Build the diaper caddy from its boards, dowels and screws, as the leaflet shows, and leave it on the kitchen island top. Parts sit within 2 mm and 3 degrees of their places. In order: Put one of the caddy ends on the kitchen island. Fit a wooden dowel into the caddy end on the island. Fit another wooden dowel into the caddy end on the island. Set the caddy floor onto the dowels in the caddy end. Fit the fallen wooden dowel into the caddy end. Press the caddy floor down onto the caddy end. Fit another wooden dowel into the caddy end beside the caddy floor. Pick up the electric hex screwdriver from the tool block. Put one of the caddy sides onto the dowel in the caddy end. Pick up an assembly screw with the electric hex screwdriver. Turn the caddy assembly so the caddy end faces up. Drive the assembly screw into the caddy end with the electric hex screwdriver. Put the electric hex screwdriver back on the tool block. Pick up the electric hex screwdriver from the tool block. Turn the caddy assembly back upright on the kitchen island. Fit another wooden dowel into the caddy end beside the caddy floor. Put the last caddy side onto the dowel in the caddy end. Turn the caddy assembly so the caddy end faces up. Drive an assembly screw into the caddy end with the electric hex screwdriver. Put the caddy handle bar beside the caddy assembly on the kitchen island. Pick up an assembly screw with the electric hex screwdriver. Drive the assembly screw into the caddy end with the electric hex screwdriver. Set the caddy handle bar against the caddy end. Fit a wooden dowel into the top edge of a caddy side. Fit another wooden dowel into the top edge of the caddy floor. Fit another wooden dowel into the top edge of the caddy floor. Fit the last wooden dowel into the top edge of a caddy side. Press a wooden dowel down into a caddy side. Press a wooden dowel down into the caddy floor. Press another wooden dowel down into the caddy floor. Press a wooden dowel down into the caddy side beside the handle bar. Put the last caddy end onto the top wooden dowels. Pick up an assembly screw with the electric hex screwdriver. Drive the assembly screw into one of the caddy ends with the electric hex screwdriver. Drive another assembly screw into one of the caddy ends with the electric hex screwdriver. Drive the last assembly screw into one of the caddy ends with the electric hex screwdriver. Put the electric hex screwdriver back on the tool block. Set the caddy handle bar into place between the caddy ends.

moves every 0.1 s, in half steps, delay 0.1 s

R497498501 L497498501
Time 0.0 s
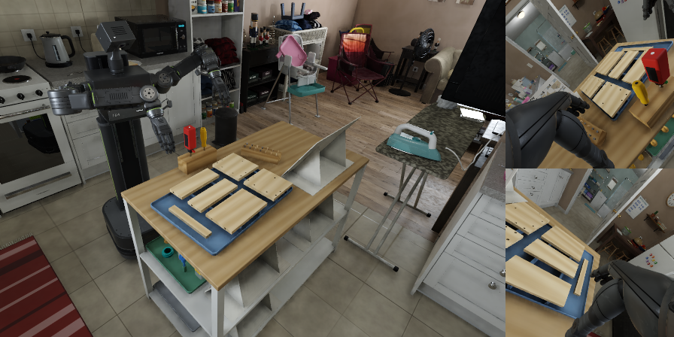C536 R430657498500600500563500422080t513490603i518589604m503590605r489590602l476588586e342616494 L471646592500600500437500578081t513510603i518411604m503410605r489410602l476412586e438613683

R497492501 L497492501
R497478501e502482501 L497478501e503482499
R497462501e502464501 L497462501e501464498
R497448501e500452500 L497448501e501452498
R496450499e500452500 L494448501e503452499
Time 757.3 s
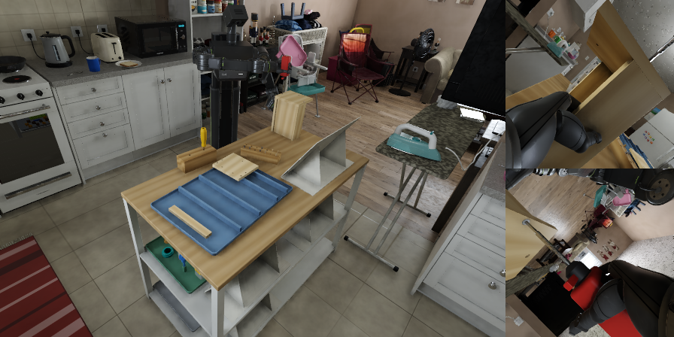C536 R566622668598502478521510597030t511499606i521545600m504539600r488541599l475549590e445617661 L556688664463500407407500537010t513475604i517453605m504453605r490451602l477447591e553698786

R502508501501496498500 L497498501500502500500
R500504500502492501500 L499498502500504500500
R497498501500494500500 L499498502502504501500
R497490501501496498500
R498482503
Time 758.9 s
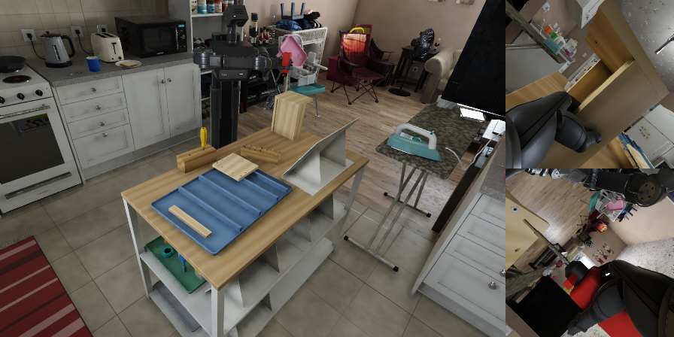C536 R567617668599502486514509599030t513498606i522545600m504538600r488540599l476548590e447614662 L556688664459500409409500541009t513474604i517453605m504452605r490451602l477448591e556696787

hold
hold
Lm502514492l500503499
hold
Lt507462480i499519491m502512493r500505498
Lt503484495i500507497m503505497r500502499l500501500
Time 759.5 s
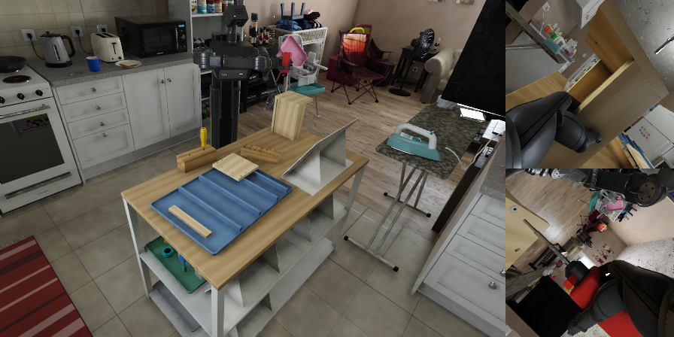C536 R567617668599502486514509599030t513498606i522545600m504538600r488540599l476548590e447614662 L556688663459500409409500541009t513474604i517453605m500453605r489451602l476448591e556696787

Lt500501500i500499500m501500500r500499500l500499500
Li500499500m501499500r501498500l500498500
Lt500501500i500498500m500498500r501498500l500497500
Lt500501500i500498500m500498500r500497500l500497500
Lt500503500i500495500m500494500r500495500l500495500
Lt501508500i500490500m500489500r500492500l500490500
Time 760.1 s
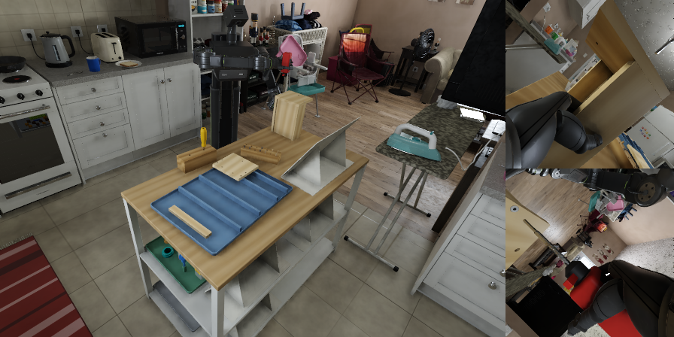C536 R567617669599502486514509599030t513498606i522545600m504538600r488540599l476548590e447614662 L556688664459500409409500541016t512478605i518450605m502449606r490448602l476445591e556696787

Lt500511500i500485500m500485500r500488500l499486501
Lt500511500i500485500m500488500l500488501
Lt500507500i500490500m502491500r500490500l501495500
Ll501498500
Lt500501500
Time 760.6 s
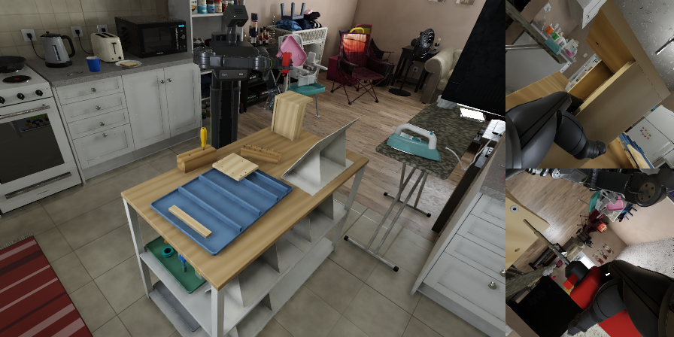C536 R567617668599502486514509599030t513498606i522545600m504538600r488540599l476548590e447614662 L556688664460500409409500540045t512490605i518432605m503433606r490434602l477431592e556696787

hold
L498498503
R496496502 L505498521
L516498543
R496492502 L531500575
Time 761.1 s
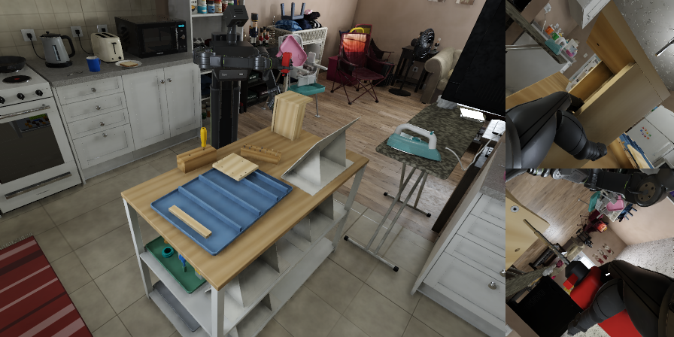C536 R567617668599502486514509599030t513498606i522545600m504538600r488540599l476548590e447614662 L557688666460500409409500540047t512491605i518431605m504431606r490431602l477429592e556695790

R498490503 L539498598
R496490502 L545498614
R496490502 L547496618
R496490502 L556488609494502498500
R496490502 L563474595491504496500
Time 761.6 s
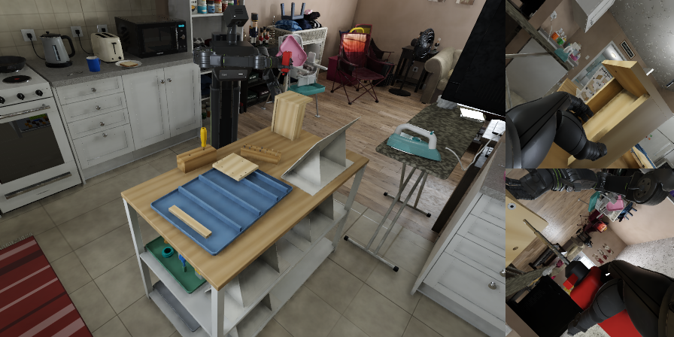C536 R567615669599502486514509599030t513498606i522545600m504538600r488540599l476548590e447613662 L567688689459500409409500541047t512490605i518431605m504431606r490431602l477429592e551686811

R496490502 L574448566487508494500
R497490501 L581426537486512493500
R497490501 L586410516486512493500
R499490502 L586404509487510494500
R496490502 L583400506493508495500
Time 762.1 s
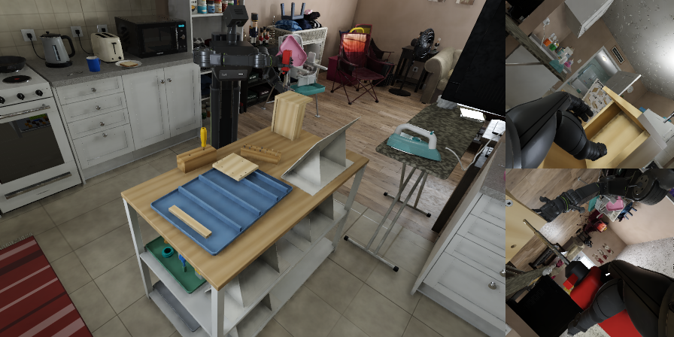C536 R567614668599502486514509599030t513498606i522545600m504538600r488540599l476548590e447612662 L585673697452495413412508548047t512490605i518431605m504431606r490431602l477429592e557680815

R496490502 L580398507e580444497
R495490504 L578396507502502497500e579432499
R496490502 L575394508504500498500
R496490502 L572392508507498497500
R496490502 L569390509507496500500e564406503
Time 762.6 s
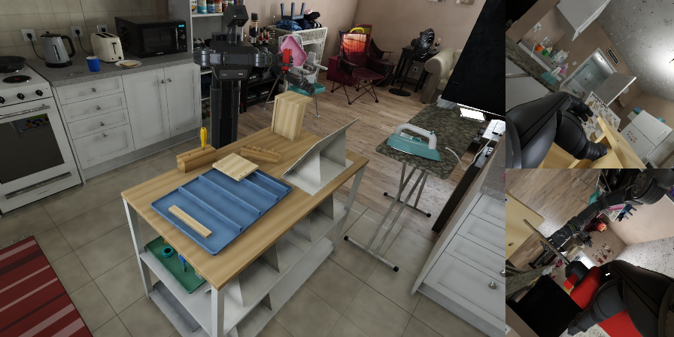C536 R567612668599502486514509599030t513498606i522545600m504538600r488540599l476548590e447611662 L602651699449497414414509550047t512490605i518431605m504431606r490431602l477429592e574664816

R496490502 L569392516508490503500e548410504
R496490502 L569398523508486506500e533418508
R496492502 L560418529508484510500e519434511
R496492502 L547442527505484511500e509452511
L528468519502488508500
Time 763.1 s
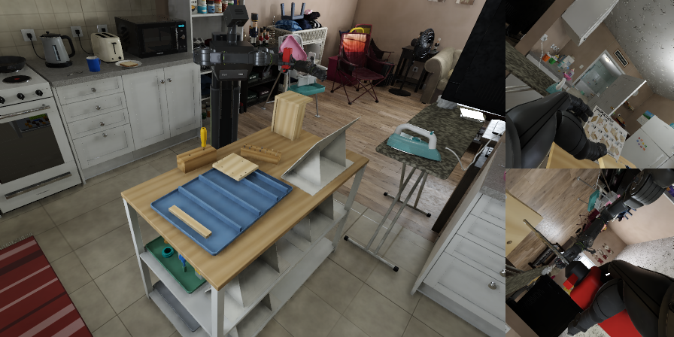C536 R567611669599502486514509599030t513498606i522545600m504538600r488540599l476548590e447611663 L617632703457501410410502543047t512490605i518431605m504431606r490431602l477429592e581648818

L512484511
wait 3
R496498502
hold
L496498502
R496498502
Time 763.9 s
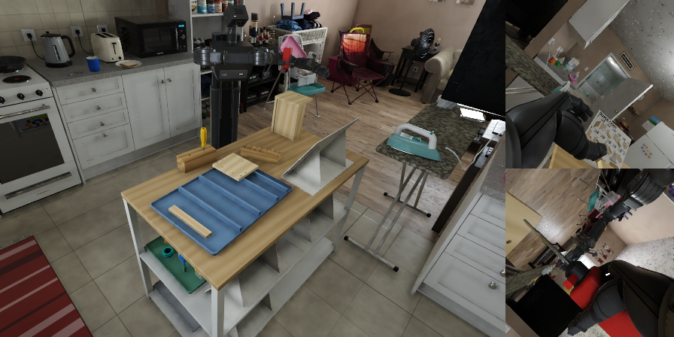C536 R567611668599502486514509599030t513498606i522545600m504538600r488540599l476548590e447611663 L619631704460500409409500540047t512490605i518431605m504431606r490431602l477429592e581646819

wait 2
R496494502 L496494502
R496482502e502480501 L496482502e501484498
R496462502e502462501 L496464502e501466498
R496446502e502446501 L496446502e501450498
R495440504e503442502 L496440502e501444498
R496444502e503444502 L496442502e501446498
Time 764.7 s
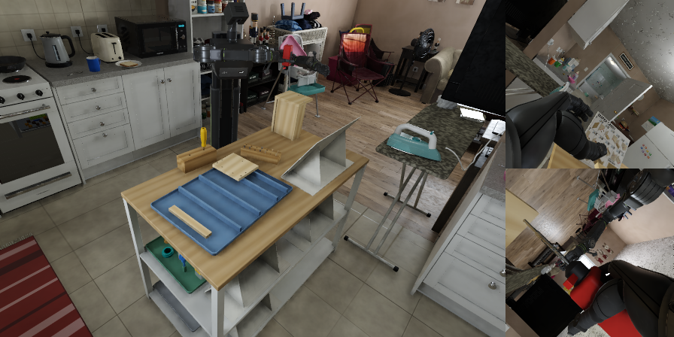C536 R567605668599502486514509599030t513498606i522545600m504538600r488540599l476548590e447603663 L619625704460500409409500540047t512490605i518431605m504431606r490431602l477429592e580639819

R496456502e503456502 L496456502e501458498
Le500476500
hold
hold
hold
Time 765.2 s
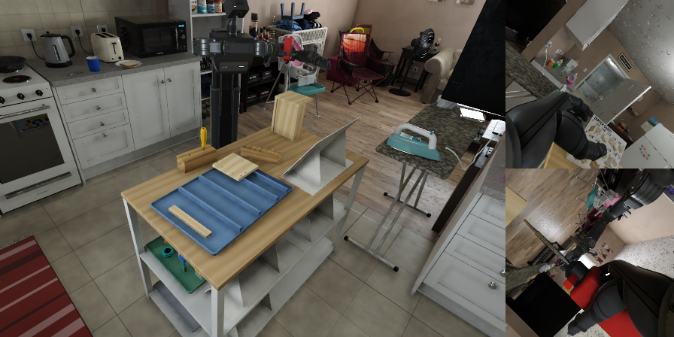C536 R567598668599502486514509599030t513498606i522545600m504538600r488540599l476548590e447598663 L619618704460500409409500540047t512490605i518431605m504431606r490431602l477429592e580633819

hold
B502498500
B505494499
B509490499
B512487498
B515483498
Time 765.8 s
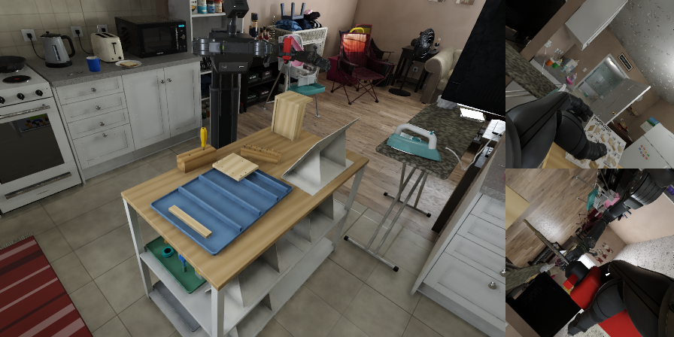C536 R565598665599502486514510599030t513498606i522545600m504538600r488540599l476548590e444598658 L617618701459500409409500541047t512490605i518431605m504431606r490431602l477429592e578633814

B518479497
B521476497
B524473497
B528470496
B531466496
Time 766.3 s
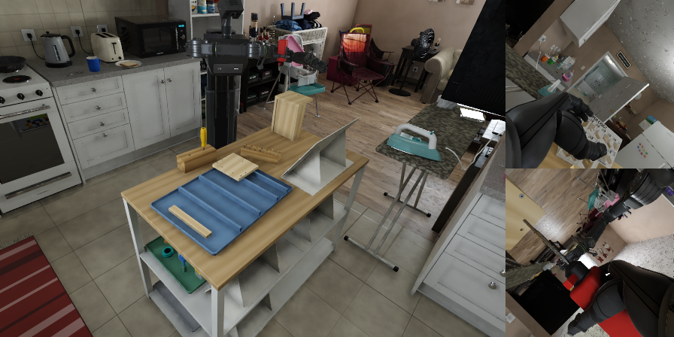C536 R556598650599502484515509598030t513498606i522545600m504538600r488540599l476548590e434598644 L608618686458500409409500542047t512490605i518431605m504431606r490431602l477429592e570633798

B533463495
B535460495
L496496502500500500500 B537458495
B539456495
B542453494
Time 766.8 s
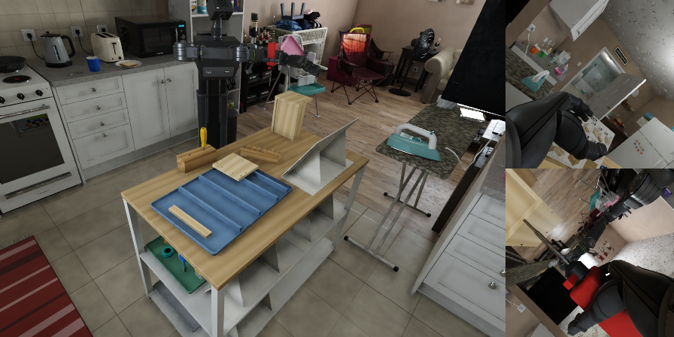C536 R540598625598502483517509598030t513498606i522545600m504538600r488540599l476548590e418598620 L593618659457500410410500543047t512490605i518431605m504431606r490431602l477429592e556633772

B544451494
L494498498 B546449494
B547447493
B548445493
B549444493
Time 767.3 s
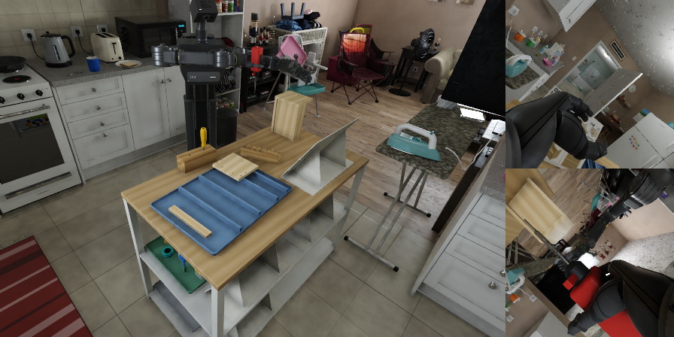C536 R519598592598502480519509598030t513498606i522545600m504538600r488540599l476548590e396598590 L572618625455500411411500545047t512490605i518431605m504431606r490431602l477429592e538633738

B550443493
B551443493
B552442493
B552442492
B552442492
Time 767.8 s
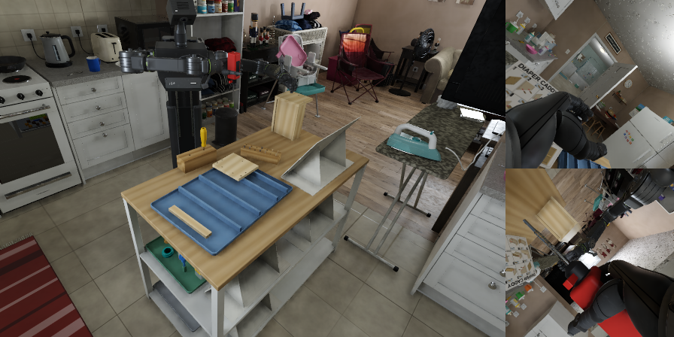C536 R494598557598502478522509597030t513498606i522545600m504538600r488540599l476548590e371598557 L548618588452500412412500548047t512490605i518431605m504431606r490431602l477429592e517633702

B551442493
B551442493
B551442493
B550444493
B549445493
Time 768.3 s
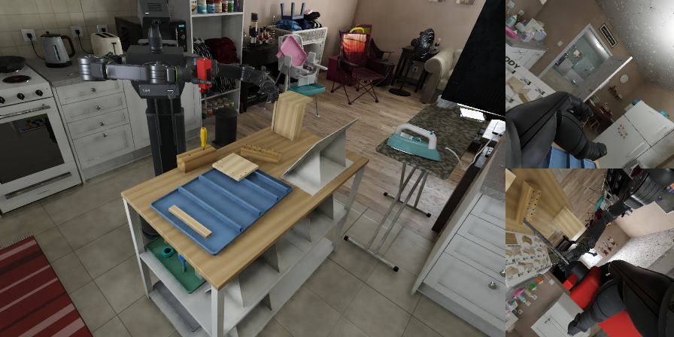C536 R467598521597502475524509597030t513498606i522545600m504538600r488540599l476548590e345598525 L523618551450500413413500550047t512490605i518431605m504431606r490431602l477429592e495633666

B548446493
B546448494
B544450494
B543452494
B541453494
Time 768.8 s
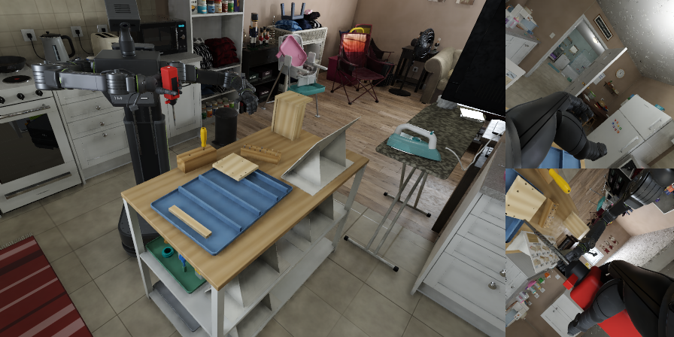C536 R443598490596502473527509596030t513498606i522545600m504538600r488540599l476548590e322598497 L499618518448500415415500552047t512490605i518431605m504431606r490431602l477429592e474633634

B539456494
B537459495
B535462495
B532464496
B529467496
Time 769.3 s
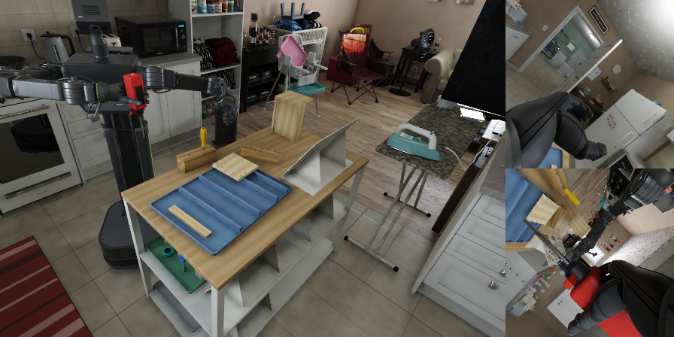C536 R423598464596502471529509595030t513498606i522545600m504538600r488540599l476548590e302598475 L480618492446500416416500554047t512490605i518431605m504431606r490431602l477429592e457633609

B526471497
B523474497
L499498504 B520478497
B517481497
B513485498
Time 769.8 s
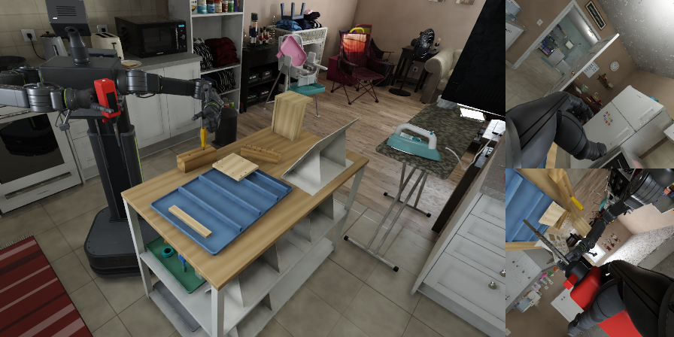C536 R410598449595502470530509595030t513498606i522545600m504538600r488540599l476548590e290598462 L467618476445500416416500555047t512490605i518431605m504431606r490431602l477429592e447633594

B510488499
B507492499
B504496499
hold
hold
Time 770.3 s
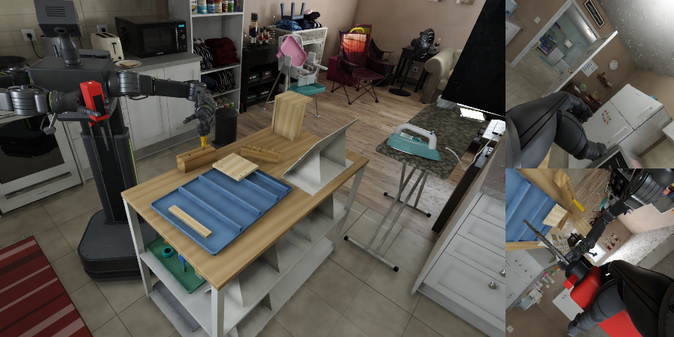C536 R405598444595502470530509595030t513498606i522545600m504538600r488540599l476548590e287598458 L462618470445500416416500555047t512490605i518431605m504431606r490431602l477429592e444633590

hold
hold
hold
hold
hold
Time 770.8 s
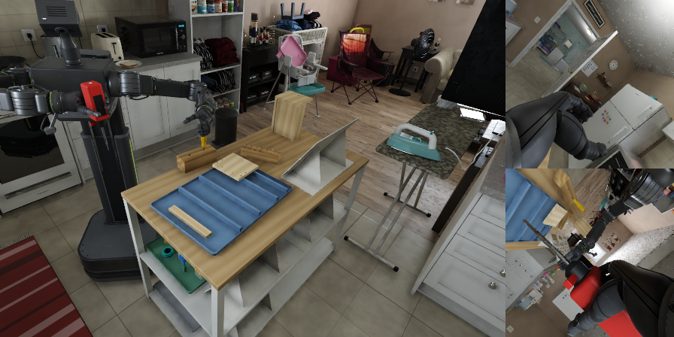C536 R406598444595502470530509595030t513498606i522545600m504538600r488540599l476548590e287598458 L463618471445500416416500555047t512490605i518431605m504431606r490431602l477429592e444633590

hold
R498496503 L498496503
R496486502e503490499 L496488502e502490497
R496470502e503474499 L496470502e502474497
R496452502e503456499 L496452502e502456497
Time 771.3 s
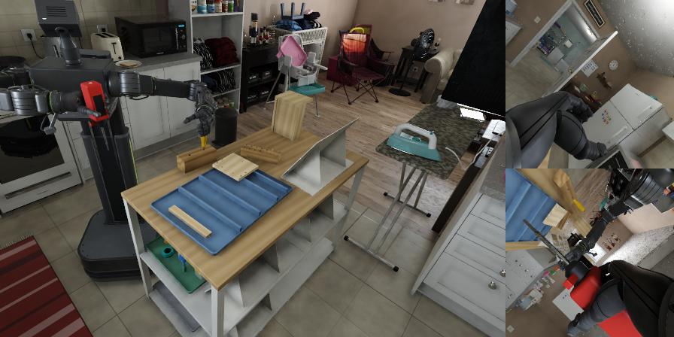C536 R406597444595502470530509595030t513498606i522545600m504538600r488540599l476548590e287596458 L463617471445500416416500555047t512490605i518431605m504431606r490431602l477429592e444631590

R495440504e503442502 L496438502e502444497
R495434504e503438502 L496434502e504440498
R496440502e503442502 L496440502e502444497
R498452503e504452501 L496454502e499454497
Re504472498 Le501474496
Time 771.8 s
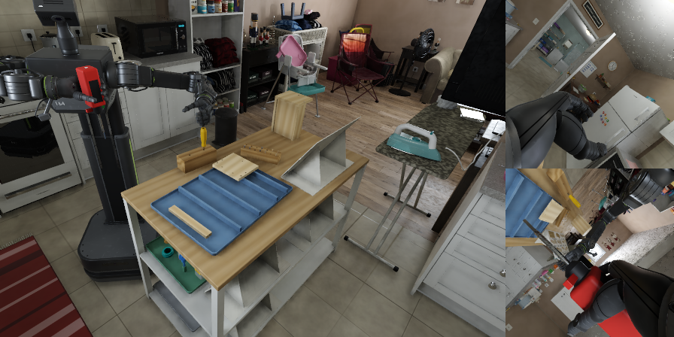C536 R406585444595502470530509595030t513498606i522545600m504538600r488540599l476548590e287584458 L463605471445500417417500555047t512490605i518431605m504431606r490431602l477429592e444620590

R498488503
hold
R496496502
hold
hold
L497512498501508488500
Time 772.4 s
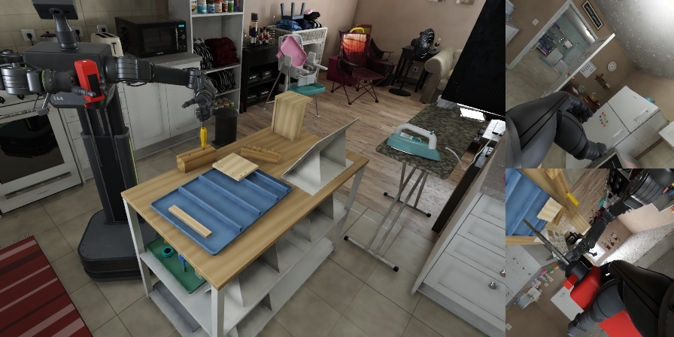C536 R406583444595502470530509595030t513498606i522545600m504538600r488540599l476548590e287583458 L463603471445500416416500555047t512490605i518431605m504431606r490431602l477429592e444618590

L498532492504518476500e500570461
L498558482507530459500
L497576473510540446500
L493586471510546439500
L492590470510548436500
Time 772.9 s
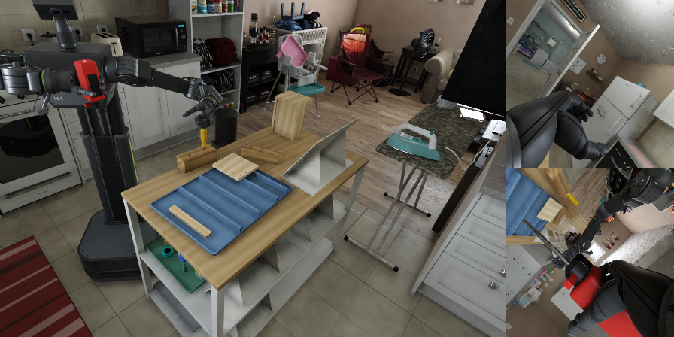C536 R406583444595502470530509595030t513498606i522545600m504538600r488540599l476548590e287583458 L462615467433518428430516569047t512490605i518431605m504431606r490431602l477429592e445633578

L491590472510548436500
L491588472510546436500e531482434
L492590473511546435500
L491590472511546435500
L491592472511546435500
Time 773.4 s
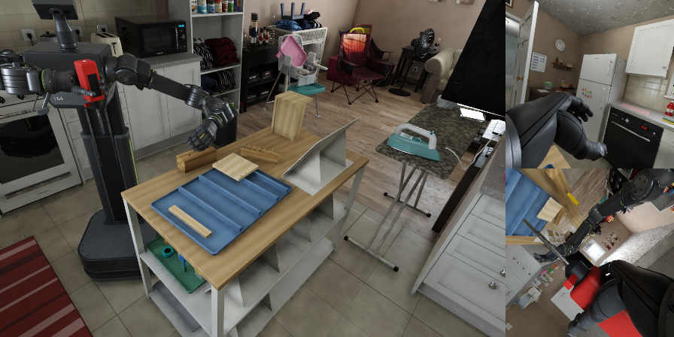C536 R406583444595502469530509595030t513498606i522545600m504538600r488540599l476548590e286583458 L461636461429555456471534589047t512490605i518431605m504431606r490431602l477429592e450631564

L491590472511546435500
L489590473511546435500
L488590472510546436500
L487592474510546436500e504498427
L485592473510546436500
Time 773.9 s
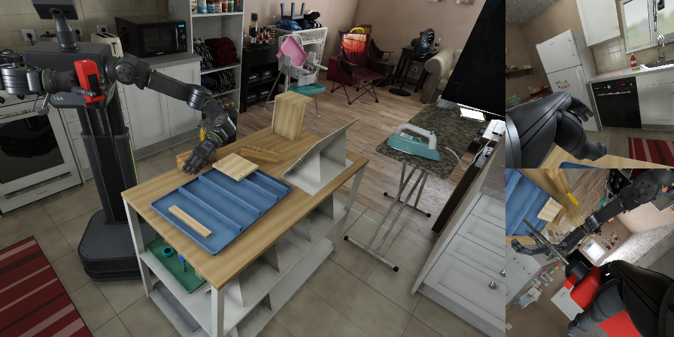C536 R406583444595502469530509595030t513498606i522545600m504538600r488540599l476548590e286583458 L460657455453586483520530593047t512490605i518431605m504431606r490431602l477429592e454627549

L485594473511546435500
L485598473510544436500
L486608478509538445500
L488616482506530456500
L491610492504518473500
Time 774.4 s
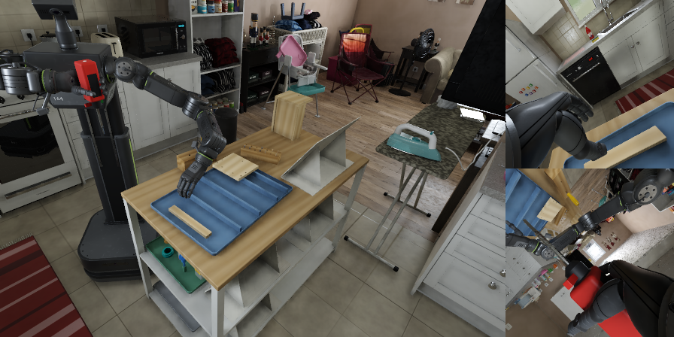C536 R406583444595502470530509595030t513498606i522545600m504538600r488540599l476548590e286583458 L459680450492600499557506582047t512490605i518431605m504431606r490431602l477429592e450633536

L494594498
L496568502
L496548502
L496524502
hold
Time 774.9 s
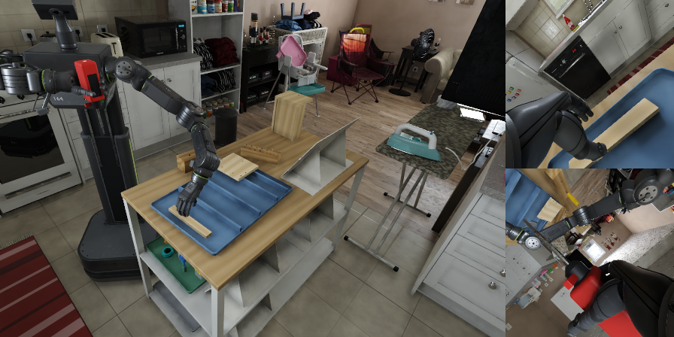C536 R406583444595502470530509595030t513498606i522545600m504538600r488540599l476548590e286583458 L459697449500600500562500579047t512490605i518431605m504431606r490431602l477429592e446639532

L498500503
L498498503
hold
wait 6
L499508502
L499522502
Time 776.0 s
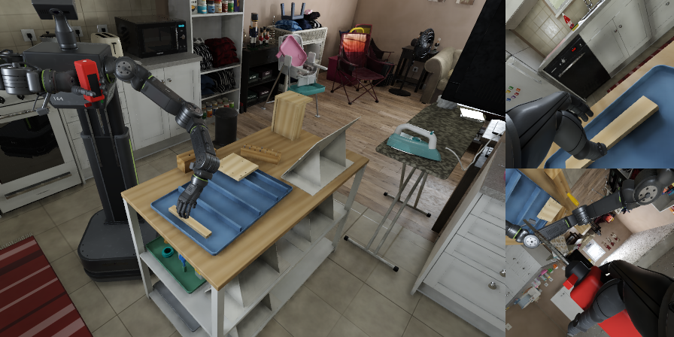C536 R406583444595502470530509595030t513498606i522545600m504538600r488540599l476548590e287583458 L459699449500600500561500579047t512490605i518431605m504431606r490431602l477429592e446639532

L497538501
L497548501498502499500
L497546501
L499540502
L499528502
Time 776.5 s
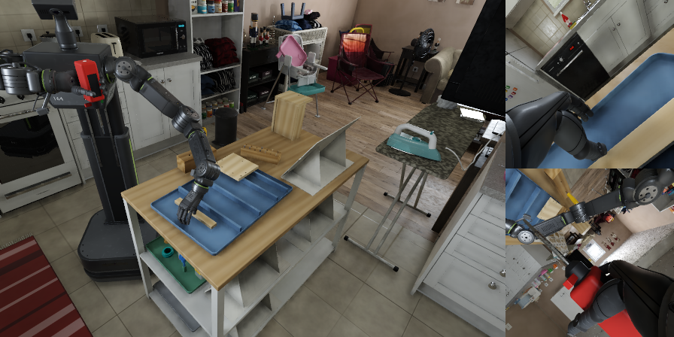C536 R406583444595502470530509595030t513498606i522545600m504538600r488540599l476548590e287583458 L459708449500600499562501578047t512490605i518431605m504431606r490431602l477429592e442643529

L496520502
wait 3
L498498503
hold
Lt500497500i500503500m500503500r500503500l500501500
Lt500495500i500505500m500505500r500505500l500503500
